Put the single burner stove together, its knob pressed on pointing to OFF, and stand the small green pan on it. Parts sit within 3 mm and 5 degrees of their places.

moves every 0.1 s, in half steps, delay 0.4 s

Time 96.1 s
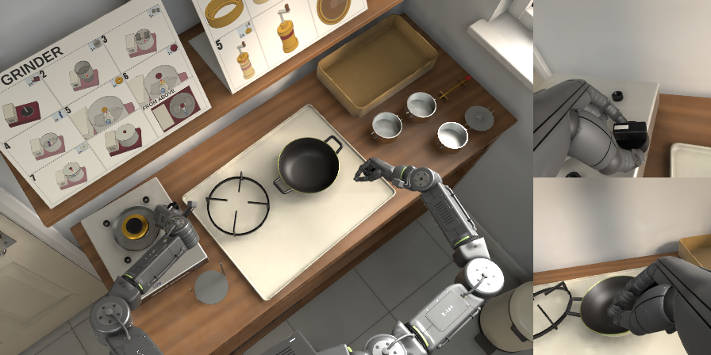C567 R561853396426564478471500596000t508538603i518538603m505537558r492535551l482534547e622817312 L423879381516587547594500467019t513483604i513440605m505462553r491464547l482465543e404820290

L491492450499550497500
L489492452498550499500i502517495
L490492454500550500500
L491492453500548500500e478472454
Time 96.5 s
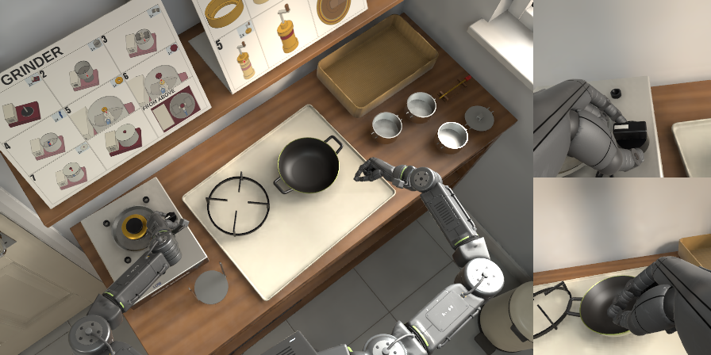C567 R561854396426564478471500596000t508538603i518538603m505537558r492535551l482534547e622817313 L422878373529587541581501441018t513482604i513440605m505462553r491464547l482465543e395817279

L491492453500548500500e482466461
Re497502505 L492492451500550500500e488458469
L491492453500550500500e492462474
L489492452500548500500e491480472
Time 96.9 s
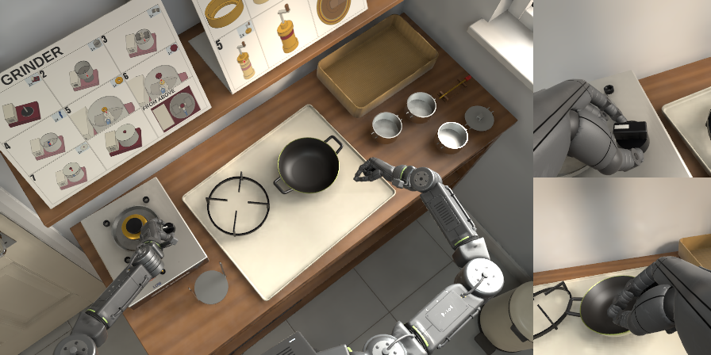C567 R561853396426564478471500596000t508538603i518538603m505537558r492535551l482534547e622817313 L421877365540587530561500420018t513482604i513441605m505462553r491464547l482465543e389814268

L490492454500548500500e490508466
L493492454501550498500
L496492453501550498500t501486497i501514497
L497490451501552498500t502484496i502516496
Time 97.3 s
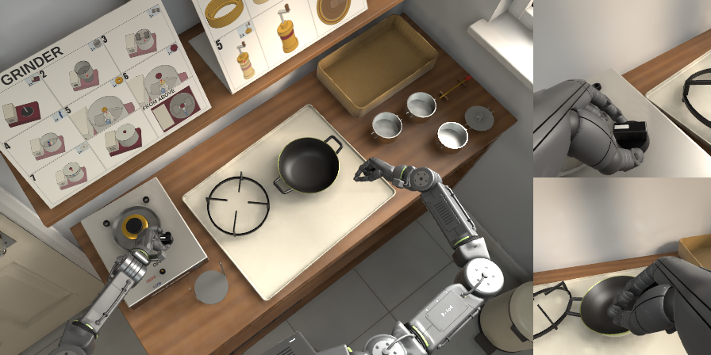C567 R561853396427564478471500596000t508538603i518538603m505537558r492535551l482534547e622817313 L420876356546587517536500407018t513482604i513441605m505462553r491464547l482465543e386808262

L497490451501552498500t502483496
L496490453501552498500i502517495
L497492454501552498500t501483496
L496498460500550500500
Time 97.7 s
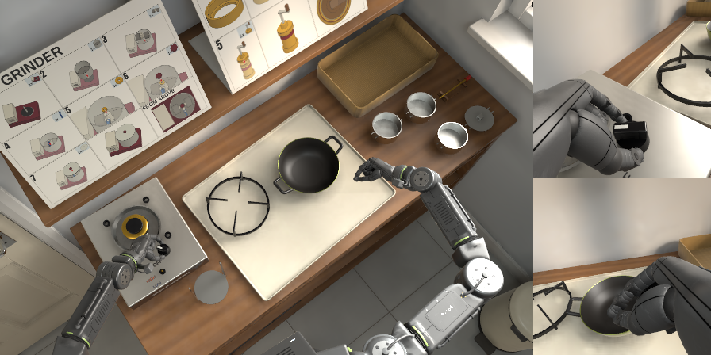C567 R561853396427564478471500596000t508538603i518538603m505537558r492535551l482534547e622817313 L418875349549587504509500400018t513482604i513440605m505462553r491464547l482465543e384811255

L499508467500550500500
L501520479500548500500
L502530489500546500500t500489497i502511497e513518548
L502534497500538500500t500493499i502506499e515516549
